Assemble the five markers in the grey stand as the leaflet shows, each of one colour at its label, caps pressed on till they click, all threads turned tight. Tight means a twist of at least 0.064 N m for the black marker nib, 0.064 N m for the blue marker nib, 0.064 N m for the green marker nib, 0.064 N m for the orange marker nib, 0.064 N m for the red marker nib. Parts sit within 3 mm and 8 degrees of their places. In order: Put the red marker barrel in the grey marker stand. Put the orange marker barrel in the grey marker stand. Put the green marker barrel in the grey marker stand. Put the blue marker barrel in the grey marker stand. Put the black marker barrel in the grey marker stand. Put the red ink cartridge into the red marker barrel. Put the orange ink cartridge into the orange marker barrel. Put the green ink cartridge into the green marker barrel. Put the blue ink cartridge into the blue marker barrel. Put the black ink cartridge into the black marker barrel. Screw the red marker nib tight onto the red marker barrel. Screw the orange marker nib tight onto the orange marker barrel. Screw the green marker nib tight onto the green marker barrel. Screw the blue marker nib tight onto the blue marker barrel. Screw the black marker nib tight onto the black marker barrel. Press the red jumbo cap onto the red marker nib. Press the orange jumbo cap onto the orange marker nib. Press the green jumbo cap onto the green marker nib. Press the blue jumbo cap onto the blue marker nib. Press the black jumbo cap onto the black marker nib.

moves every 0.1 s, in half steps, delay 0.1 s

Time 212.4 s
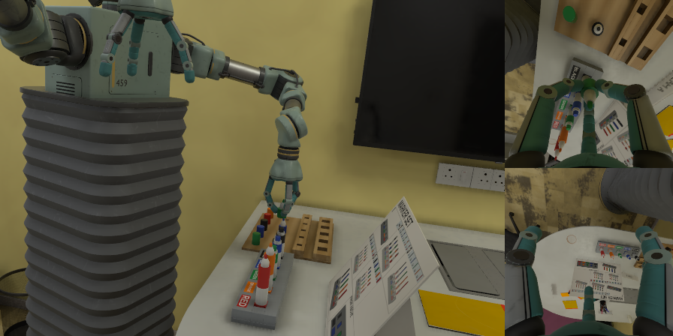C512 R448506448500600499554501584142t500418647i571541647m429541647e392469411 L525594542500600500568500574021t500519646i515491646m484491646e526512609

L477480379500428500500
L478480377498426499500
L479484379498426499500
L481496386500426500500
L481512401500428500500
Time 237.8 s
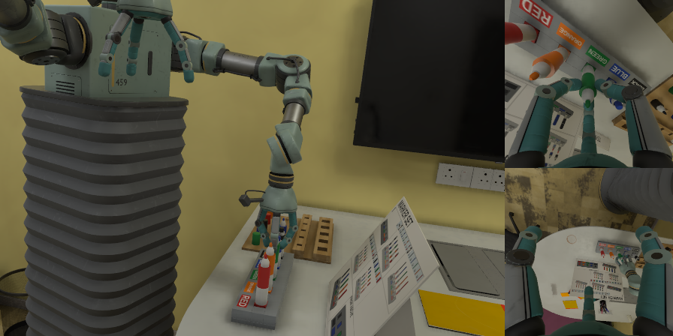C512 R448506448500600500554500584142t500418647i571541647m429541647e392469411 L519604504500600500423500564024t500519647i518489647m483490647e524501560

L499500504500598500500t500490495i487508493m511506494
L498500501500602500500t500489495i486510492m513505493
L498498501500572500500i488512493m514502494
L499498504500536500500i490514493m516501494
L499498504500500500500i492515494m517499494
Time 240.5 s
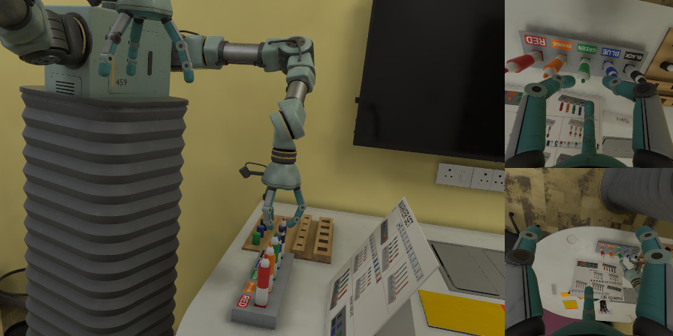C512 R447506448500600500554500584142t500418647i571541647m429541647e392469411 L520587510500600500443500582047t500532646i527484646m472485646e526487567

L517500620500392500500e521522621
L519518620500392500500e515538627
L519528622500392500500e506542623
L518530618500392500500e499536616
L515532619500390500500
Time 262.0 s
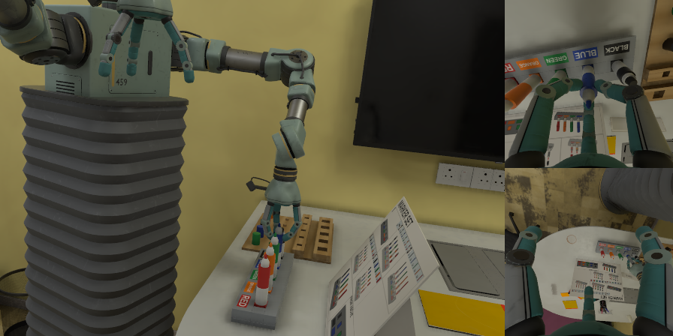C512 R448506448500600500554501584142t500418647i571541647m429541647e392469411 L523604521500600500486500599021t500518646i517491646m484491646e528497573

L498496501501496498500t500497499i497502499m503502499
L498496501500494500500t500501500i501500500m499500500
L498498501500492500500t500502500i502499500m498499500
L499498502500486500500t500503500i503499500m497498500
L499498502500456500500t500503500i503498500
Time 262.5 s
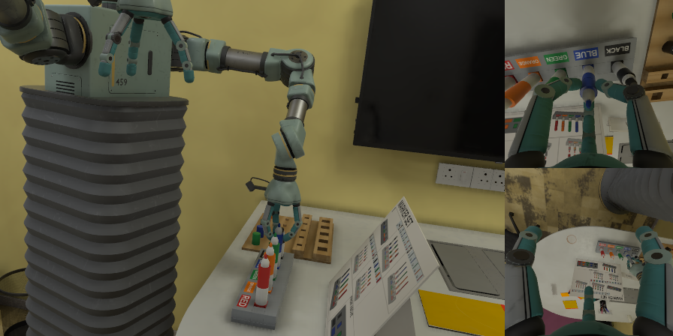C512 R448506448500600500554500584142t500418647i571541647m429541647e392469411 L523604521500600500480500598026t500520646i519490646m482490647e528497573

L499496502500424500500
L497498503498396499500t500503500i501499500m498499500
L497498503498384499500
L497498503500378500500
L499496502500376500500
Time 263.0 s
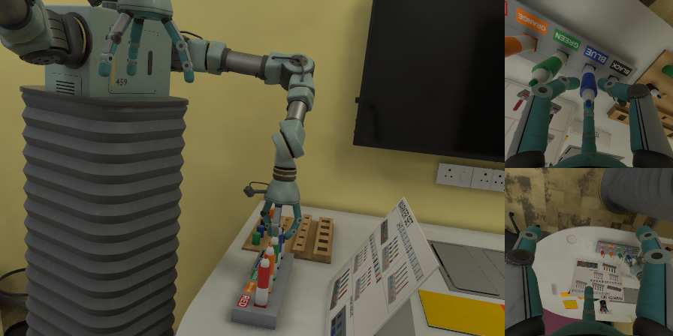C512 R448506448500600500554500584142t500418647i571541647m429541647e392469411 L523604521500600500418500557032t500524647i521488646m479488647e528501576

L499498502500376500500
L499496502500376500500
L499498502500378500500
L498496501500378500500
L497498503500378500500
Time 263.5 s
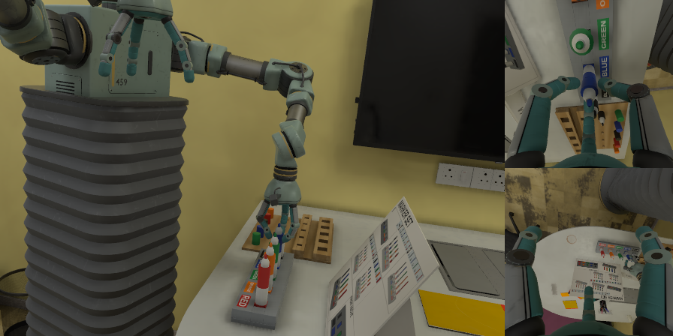C512 R448506448500600500554500584142t500418647i571541647m429541647e392469411 L523603521500600500407500463032t500524647i521488646m479488647e528507580

L499498502498376499500
L499498502500376500500
L498498501500376500500
L498496501501378498500
L497498503501378498500
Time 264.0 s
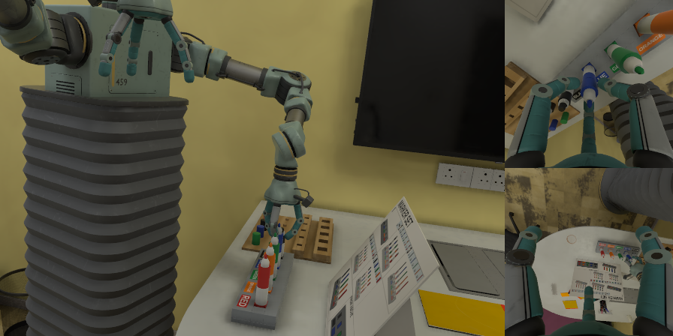C512 R448506448500600500554501584142t500418647i571541647m429541647e392469411 L523603521500600500479500402032t500524647i521488646m479488647e527513584

L499498502500378500500
L499498502498376499500
L499498502498376499500
L498498501500376500500
L498498501500378500500
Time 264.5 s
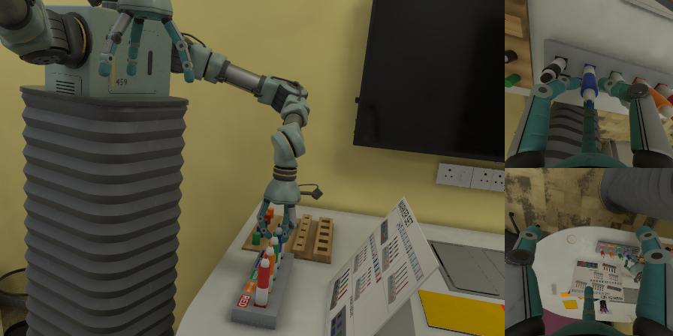C512 R448506448500600500554501584142t500418647i571541647m429541647e392469411 L523603521500600500570500429032t500524647i521488646m479488647e525520587

L498498501500378500500
L499498502500378500500
L499498502500376500500
L499498502500376500500
L498498501500376500500
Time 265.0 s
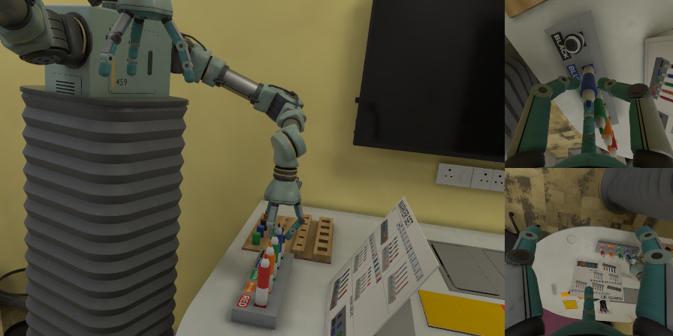C512 R448506448500600500554501584142t500418647i571541647m429541647e392469411 L523604521500600500598500518032t500524647i521488646m479488647e523528589

L498498501500378500500
L498498501500378500500
L499498502500378500500e487528500
L499496502500378500500e490520499
L499496502501376498500
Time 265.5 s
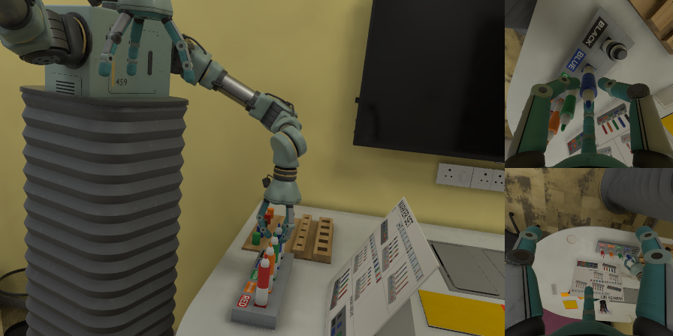C512 R448506448500600500554501584142t500418647i571541647m429541647e392469411 L523603521500600500540500592032t500524647i521488646m479488647e520535591

L498498501500376500500
L498498501500376500500
L498498501500384500500
L498498501500422500500
L499498502500462500500
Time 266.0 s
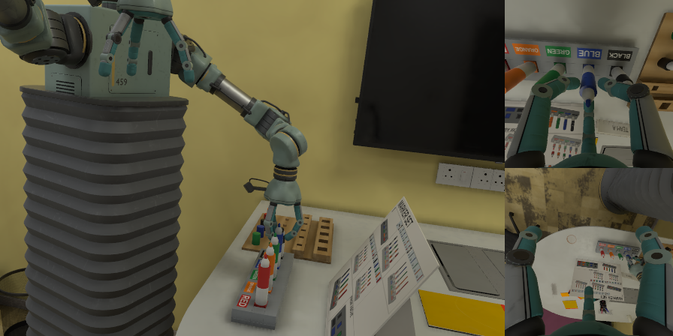C512 R448506448500600500554501584142t500418647i571541647m429541647e392469411 L522604521500600500452500588032t500524647i521488646m479488647e515542591

hold
hold
hold
L498498501499504498500t500495500i496502500m505503500
L498498501499508498500
L498498501500508500500t500495500
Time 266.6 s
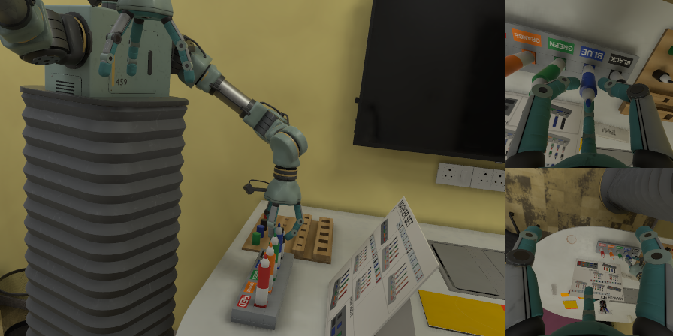C512 R448506448500600500554501584142t500418647i571541647m429541647e392469411 L523603521500600500449500586029t500522647i520489646m481489647e515543591

L499498502500514500500t500495500i496502500m505503500
L499498502500542500500t500499500i499500500m501501500
L499498502500578500500t500497498i495503498m506503497
L498498501500604500500t500493496i491506495m510506494
L498498501500616500500t500490495i488508493m514507492
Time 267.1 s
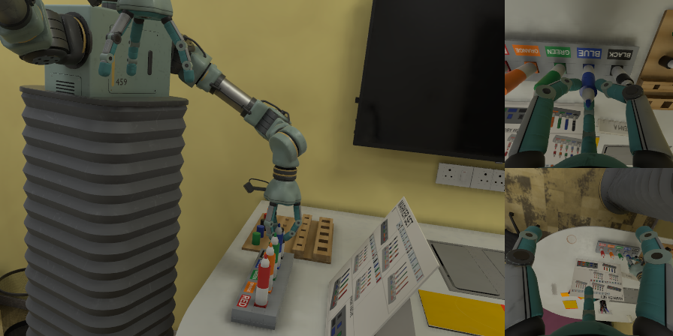C512 R448506448500600500554501584142t500418647i571541647m429541647e392469411 L523604521500600500481500598023t500519646i517490647m484491647e517539591

L498498501500622500500t500490496i487508493m514507493
L499498504500624500500t500490496
L499498504500624500500
L499498504500622500500
L498498501500622500500
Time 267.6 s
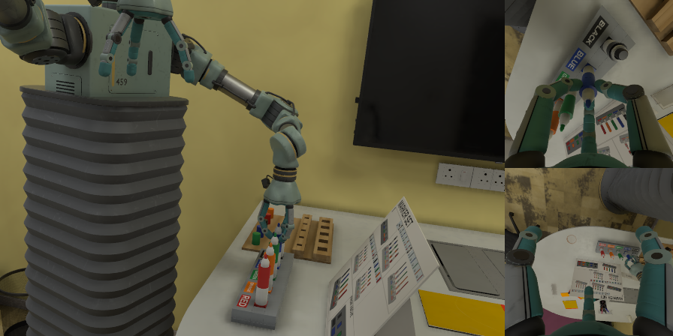C512 R448506448500600500554501584142t500418647i571541647m429541647e392469411 L523604521500600500570500571021t500518646i517490646m485492646e522531590

L499498502500622500500
L499498502500624500500
L499498502501624498500
L498498501501624498500
L498498501500622500500
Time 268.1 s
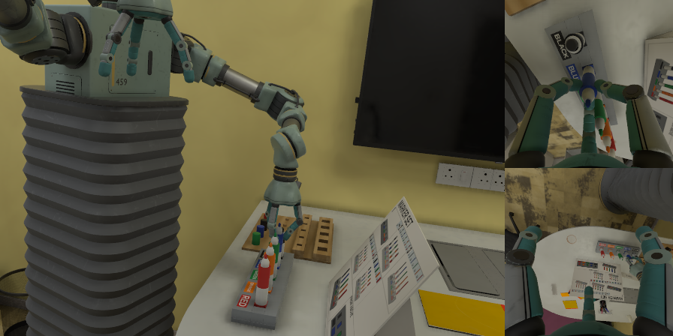C512 R448506448500600500554501584142t500418647i571541647m429541647e392469411 L523604521500600500598500481021t500518646i517490646m485492646e525523588

L498498501500622500500
L499498502500622500500
L499498502500624500500
L499498502500624500500m514505494
L499498502500624500500
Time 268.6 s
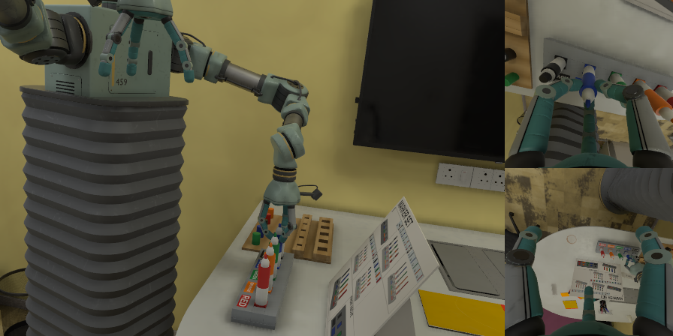C512 R448506448500600500554501584142t500418647i571541647m429541647e392469411 L523604521500600500539500408021t500518646i517490646m485492646e527516585

L499498502500622500500
L499498502500622500500
L499498502500622500500
L499498502501624498500
L497498503500624500500
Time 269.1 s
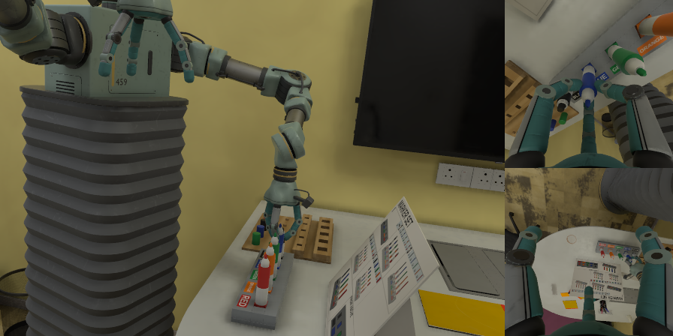C512 R448506448500600500554501584142t500418647i571541647m429541647e392469411 L523604521500600500446500416021t500518646i517490646m485491646e528509581

L497498503500624500500
L499498502500622500500
L499498502500622500500
L499498502500624500500
L498498501500624500500
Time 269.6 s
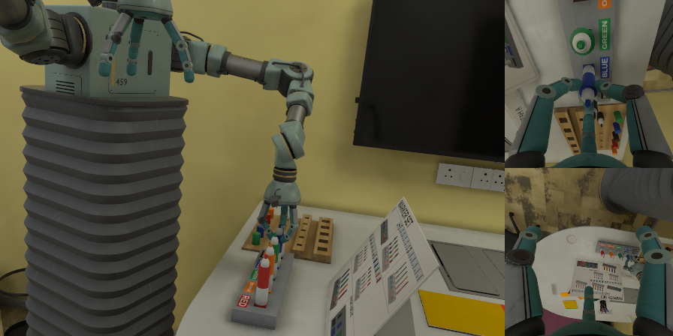C512 R448506448500600500554501584142t500418647i571541647m429541647e392469411 L523604521500600500400500499021t500518646i517490646m485491646e528503578

L498496501500624500500
L498498501500622500500
L498498501500624500500t500493497i489507495m511505495
L498498501500624500500t500494498i492507496m510503496
L497498503500616500500t500494497i492508495m512503495
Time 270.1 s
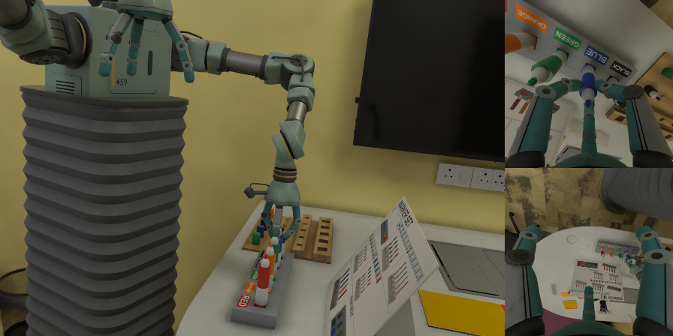C512 R448506448500600500554501584142t500418647i571541647m429541647e392469411 L523604521500600500443500582021t500518646i516489646m484492647e528498573

L499498504500580500500t500492497i491510495m514502494
Lt500491496i492513494m516503493
L499498502500494500500t500490495i494516494m517502493
Li494517493m516501493
Lt500489495i494518493
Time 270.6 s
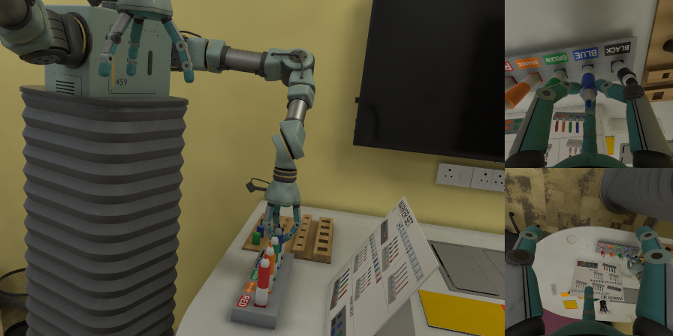C512 R448506448500600500554500584142t500418647i571541647m429541647e392469411 L523604521500600500480500598021t500519646i513487646m484493646e528497572

Lm515500494
hold
Lt500491497i493512495m510502496
Lt500497499i498505499m505500499
Lt500501500i501500500m499500500
L497498503t500502500i502499500m498499500
Lt500503500i503499500m498498500
Lt500504500i504499500m497498500
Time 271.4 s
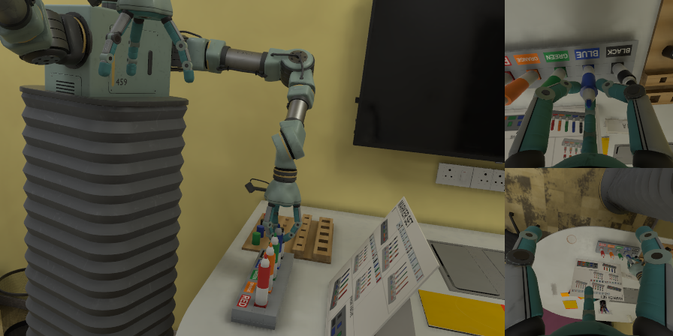C512 R448506448500600500554500584142t500418647i571541647m429541647e392469411 L523604521500600500478500597025t500521647i515486646m482493647e528497572

Lt500510500i511497501m491493500
Lt500508500i510498501m491493500
Lt500506500
Li504500500
L499496502
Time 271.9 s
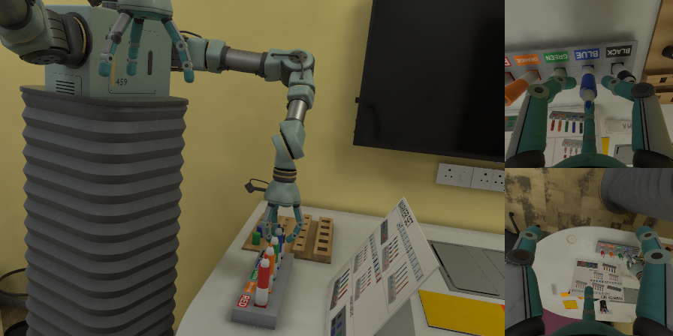C512 R448506448500600500554500584142t500418647i571541647m429541647e392469411 L522604521500600500478500598045t500531647i526483647m473485647e528497572

L499484502
L499470502500498500500
L498452501500480500500
L497440503500454500500
L498430508500424500500
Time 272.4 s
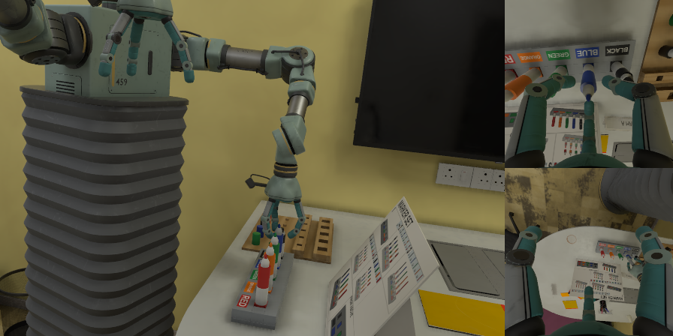C512 R448506448500600500554501584142t500418647i571541647m429541647e392469411 L523599521500600500471500596047t500531647i527484647m472485647e528492574

L499430516500404500500
L502446536500394500500e507494562
L505468556500390500500e507514577
L505496570500388500500
L506512573500388500500
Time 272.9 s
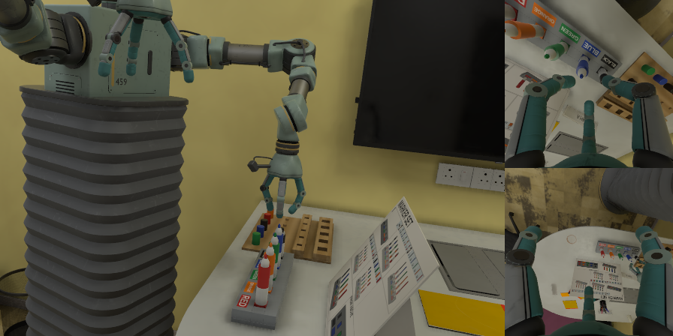C512 R448506448500600500554500584142t500418647i571541647m429541647e392469411 L523587527500600500412500548047t500531647i527484647m472485647e529490589

L504526572500388500500
L507530569500388500500
L506534566500390500500
L506534566500390500500
L504534566500390500500
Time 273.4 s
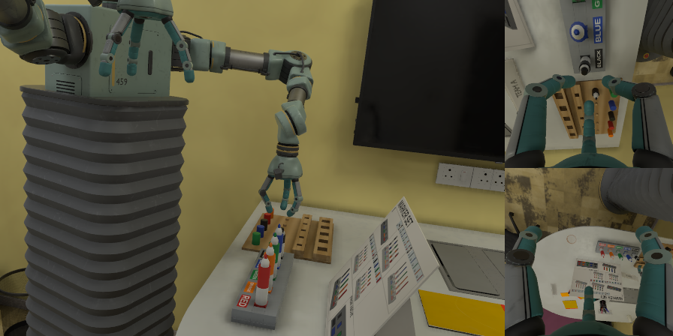C512 R448506448500600500554501584142t500418647i571541647m429541647e392469411 L525594543500600500408500462047t500531647i527484647m472485647e528499605

L504534566500388500500
L504534566500388500500
L504536566500388500500
L504538564501390498500
L505540562501390498500
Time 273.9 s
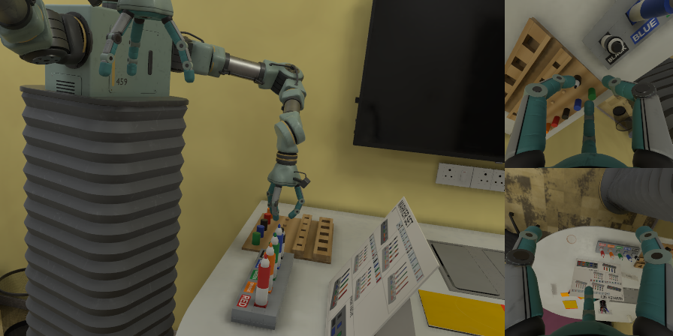C512 R448506448500600500554501584142t500418647i571541647m429541647e392469411 L526602558499600500472500404047t500531647i527484647m472485647e523509621

L505540556500388500500
L503540547500390500500e480528534
L501536534500404500500
L500530521500422500500
L500518508500450500500
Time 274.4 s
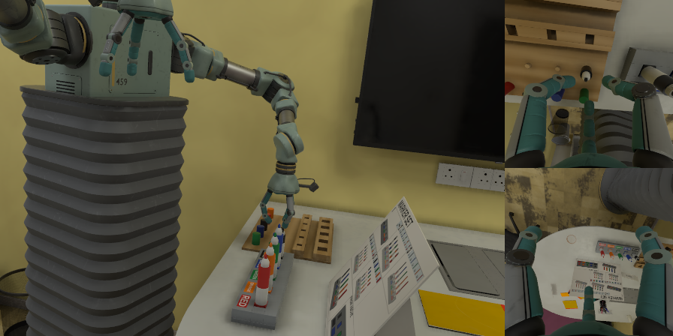C512 R448506448500600500554501584142t500418647i571541647m429541647e392469411 L528612569500600500552500415047t500531647i527484647m472485647e518516628

hold
L498498499501494498500
hold
hold
L494514500t500496500i497502500m503501500
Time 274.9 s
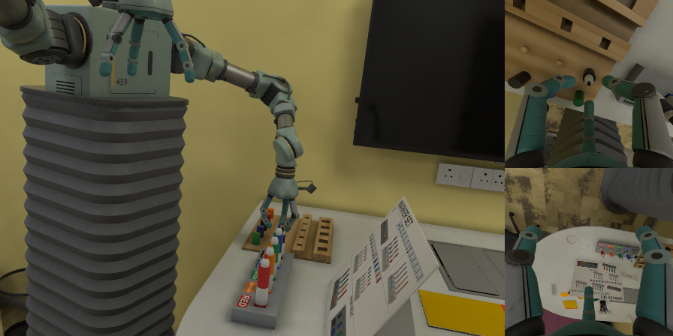C512 R448506448500600500554501584142t500418647i571541647m429541647e392469411 L528614570500600500565500424047t500531647i527484647m472485647e518517629

L492534500t500495500i496503500m505502500
L492552500t500495500
L496558499t500495500i496503500m505502500
L498550499t500495500i496503500m504503500
L498536499t500495500i496503500m504503500
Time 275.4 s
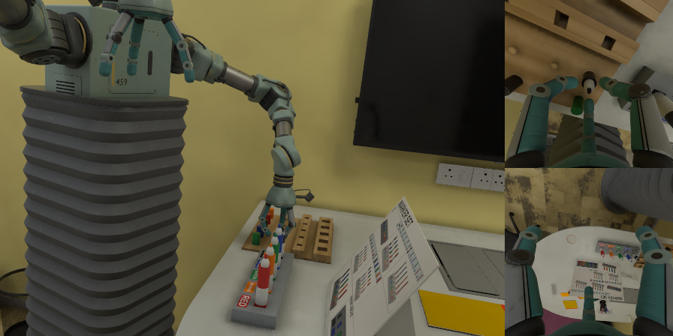C512 R448506448500600499554501584142t500418647i571541647m429541647e392469411 L527623570500600500565500424035t500525647i523487647m478487647e517523625

L498518501t500495500i496503500m504503500
Lt500495500i496502500m505502500
Lt500495500i495502500m505502500
Lt500495500i495502500m505503500
Lt500497499i496502498m504503498
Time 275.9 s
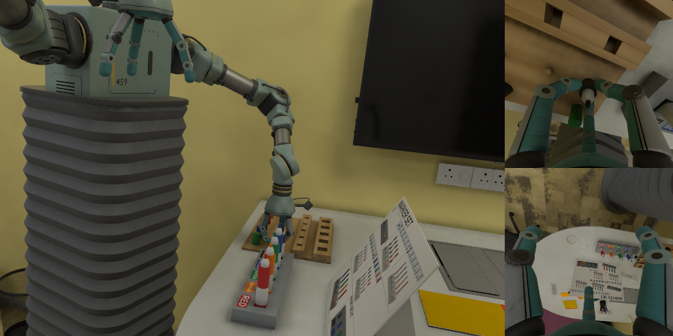C512 R448506448500600499554501584142t500418647i571541647m429541647e392469411 L527627570500600500565500424023t500518647i518490647m483490647e517525624

Lt500494496i491505495m509506495
L498488501t500490494i487508492m514508491
L498474499i487508493m514508492
L498458499t500490495
L499450496500496500500
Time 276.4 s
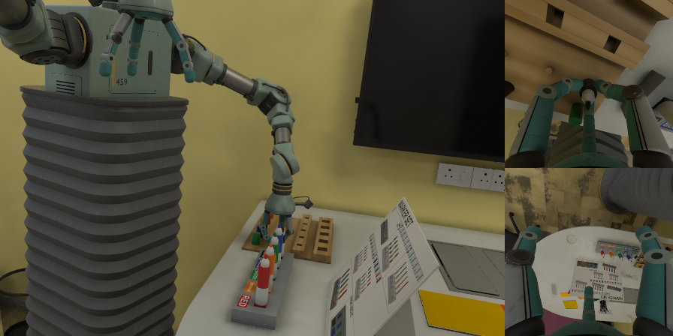C512 R448506448500600500554501584142t500418647i571541647m429541647e392469411 L527624570500600500565500424021t500517646i517491646m484491646e517523626

L499446489500478500500
L498444479500452500500
L496446472500424500500
L497448466500404500500e507494490
L496452463500394500500
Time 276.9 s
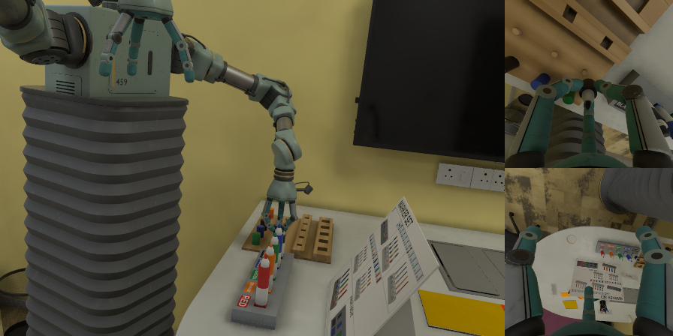C512 R448506448500600499554501584142t500418647i571541647m429541647e392469411 L527613566500600500587500450021t500517646i517491646m484491646e518520626

L497454460500392500500
L496458457500392500500
L496458457500392500500
L496460455498390499500
L496460455498390499500
